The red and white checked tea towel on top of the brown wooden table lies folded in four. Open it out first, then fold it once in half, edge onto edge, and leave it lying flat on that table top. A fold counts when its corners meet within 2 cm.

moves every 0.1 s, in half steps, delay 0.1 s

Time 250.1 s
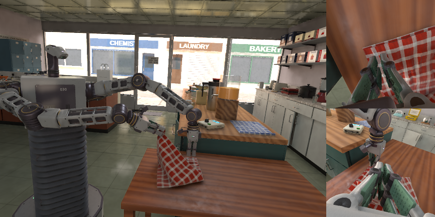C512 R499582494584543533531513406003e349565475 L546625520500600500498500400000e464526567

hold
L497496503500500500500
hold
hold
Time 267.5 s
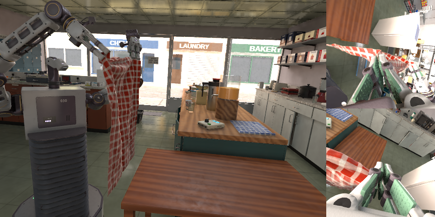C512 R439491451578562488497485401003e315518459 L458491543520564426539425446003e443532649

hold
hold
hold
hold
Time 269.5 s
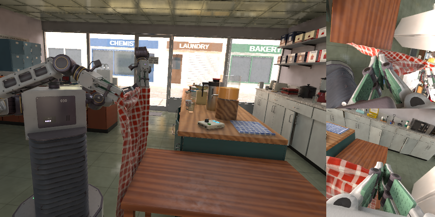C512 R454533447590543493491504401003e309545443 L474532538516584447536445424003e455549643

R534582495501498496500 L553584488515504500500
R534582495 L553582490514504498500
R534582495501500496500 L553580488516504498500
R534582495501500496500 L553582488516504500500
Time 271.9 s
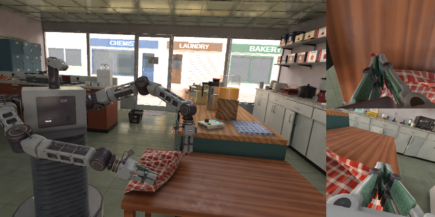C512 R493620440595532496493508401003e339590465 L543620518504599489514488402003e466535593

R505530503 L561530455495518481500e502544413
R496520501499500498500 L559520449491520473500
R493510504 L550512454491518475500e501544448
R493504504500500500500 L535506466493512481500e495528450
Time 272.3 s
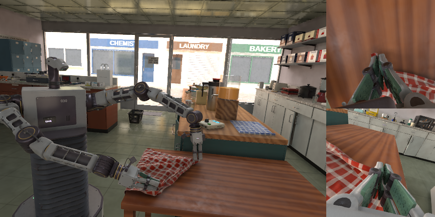C512 R495627439595531496493507401003e345594473 L556627510515598485499485401003e466542576

L515498479495506489500e495514464
L502494491
R490494503
hold
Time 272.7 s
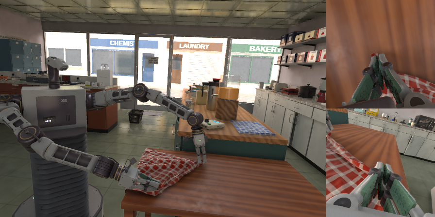C512 R496627440595531496493507401003e346594475 L560628506520596482495483402003e466544570

R492494502
hold
hold
hold
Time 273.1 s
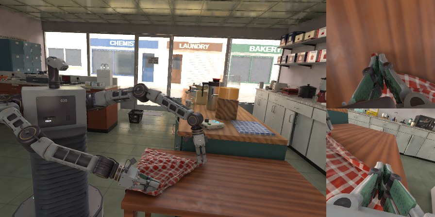C512 R495627440595531496493507401003e346594475 L560628506520596482495482402003e466544570

hold
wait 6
L497494503499500498540
L497488503499500498540
L499452502499502498540e503504510
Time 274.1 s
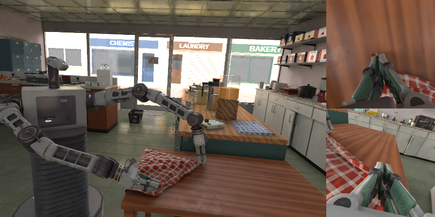C512 R495627440595531496493507401003e346594475 L560628506521596482495482402009e466543571

L497418503498504499540e504494524
L486426508495506495540e504480547
L470462510492510492536
L462482512489514490500
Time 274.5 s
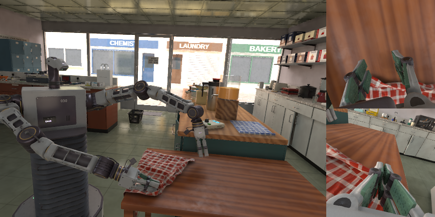C512 R495627440595531496493507400003e345594474 L559616507522595479492481402068e466539578

L459486511489514490500e500482570
L452488513489516490500e500492579
L446492514487518489500e497504592
L442494517484518488500e497520600
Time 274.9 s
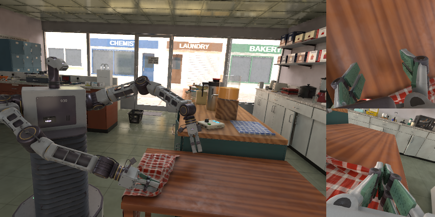C512 R495627440595531496493507400003e346594474 L551613509526591469480474406090e465533596

L442494517484518488500e499540598
L444494515484520488500e497554592
L450494513487518489500e496560578
L457494511490514492500e495556559
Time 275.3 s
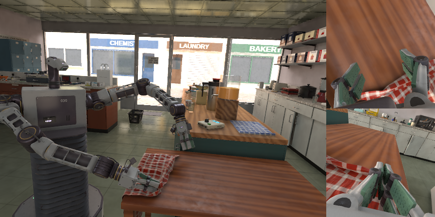C512 R495627440595531496493507400003e345594474 L539613512530584455464466413090e464540618

L464494512492510492500
L466496511492510494500
L466496511492510494500
L467496509492510494500
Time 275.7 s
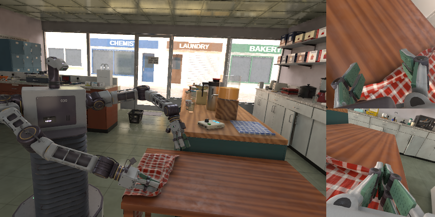C512 R495627440595531496493507401003e346594474 L532612514531579446454463419090e462554631

L473498507495510495500
L477498508495506497500e487602512
L477496506495506495500e486590504
L476496504495506495500e486562504
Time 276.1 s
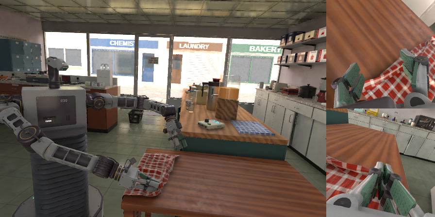C512 R495627440595531496493507401003e346594474 L527612515530575441448461424090e460577637

L479496506497506497500e487538505
L479494506495506497500e487532505
L479494506495506495500
L481498505495506495500
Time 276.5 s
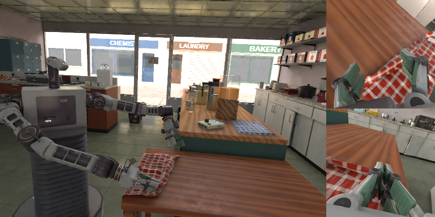C512 R495627440595531496493507401003e346594475 L523611516529572437443460428090e456589638

L467494509492510494500
L448494514487516489500
L436496507487520483500
L433502480491518475500
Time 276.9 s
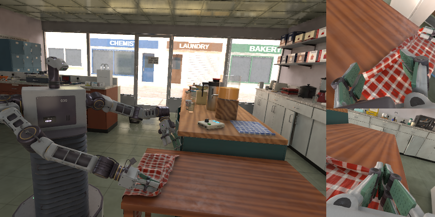C512 R495627440595531496493507401003e346594475 L516611518528566430436459435090e449600642

L440506454499514471500
L457512439506506476500
L474512434509500479500
L480512439509498481500e550442470
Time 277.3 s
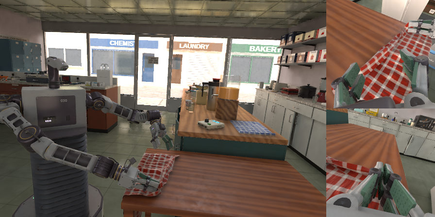C512 R495627440595531496493507401003e346594475 L505613510532559426423471443090e447604642

L483508451509500485500
L486506462507500488500
L489506468505498488500
L489506468505498488500e514522459
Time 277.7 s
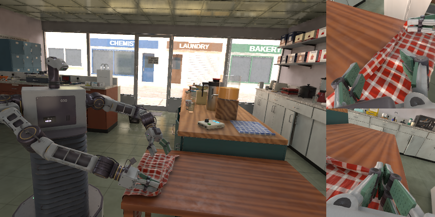C512 R495627440595531496493507401003e346594475 L501616499540560431421484441090e456594636

L488504464507498488500e505550449
L484508457509498487500e502560437
L482508449509498485500
R493496504 L485506460505500488500
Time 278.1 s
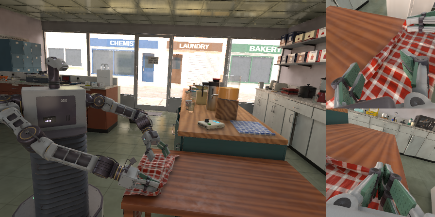C512 R495627440595531496493507401003e346594475 L499618491547560435421495439090e458601626

L492498484
hold
hold
hold
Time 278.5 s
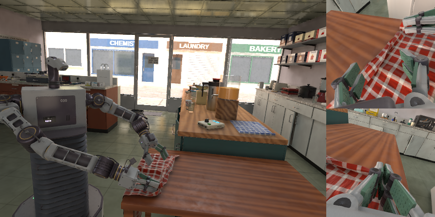C512 R495627440595531496493507400003e346594475 L498619486550559436421500439090e458606620

hold
L498498501
L500498500
hold
hold
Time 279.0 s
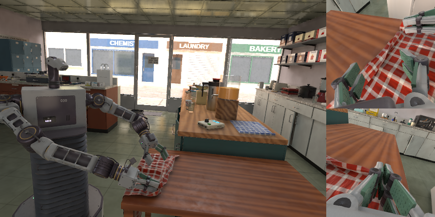C512 R495627440595531496493507401003e346594475 L498620486549559436421500439090e458606620

R492494502 L493504498500484500500
L486510495500468500500
L484510494500462500500
L484510494500462500500
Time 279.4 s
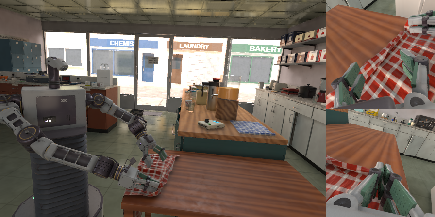C512 R495627440595531496493507400003e345594474 L497622485558559444430500428090e456611616

L486512493500462500500
L486514495499464498500
L486524495499470498500
L489532497500478500500
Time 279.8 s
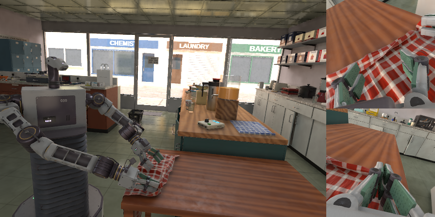C512 R495627440595531496493507401003e345594474 L494625484571559461452500412090e453620603

L494520500500488500500
R495494503 L496506501
hold
hold
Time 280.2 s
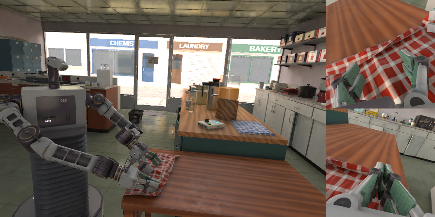C512 R495627440595531496493507401003e346594475 L493630483574559467459500409090e450624599

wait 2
L502500499
L504502499
L505502497
L505502497
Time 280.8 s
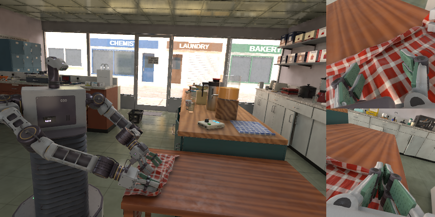C512 R495627440595531496493507401003e346594475 L494630483574559467459500409090e450624599

L505502497
L506504498
hold
hold
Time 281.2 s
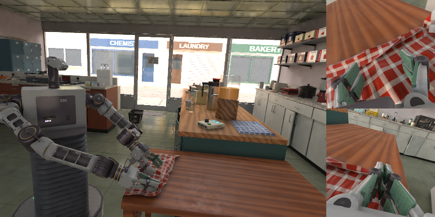C512 R495627440595531496493507400003e346594475 L495631482574559466459499409091e450624598

hold
hold
hold
R494494502500500500540
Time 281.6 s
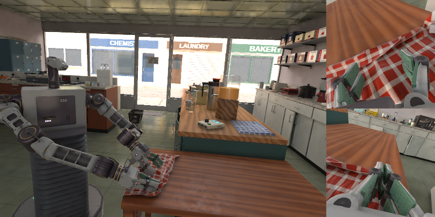C512 R495627440595531496493507401003e346594475 L496631482573559466459499409091e450624598

R494490502500500500540
R494480500500500500540
R491468496500500500540
R479458491500500500530
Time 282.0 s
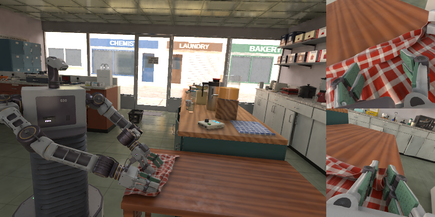C512 R495626440595531496493507400031e346593474 L496631482573559466459499409091e450624598

R466452488
R455452485
R444456484
R431462483
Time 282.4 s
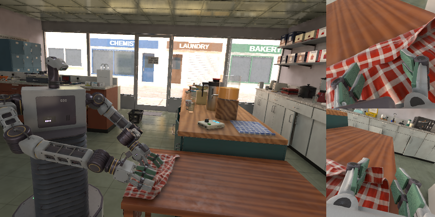C512 R490617436595531495493507401061e337590462 L496631482573559466459499409091e450624598

R436472486e437502450
R463482493e465510478
Re496508499
hold
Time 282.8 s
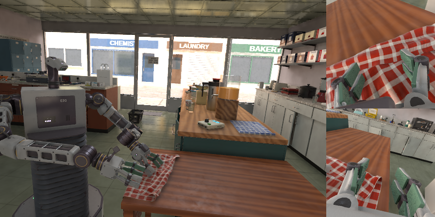C512 R479612433595531495493507401061e324588451 L496631482574559466459499409090e450624598

hold
hold
hold
hold
L502504499
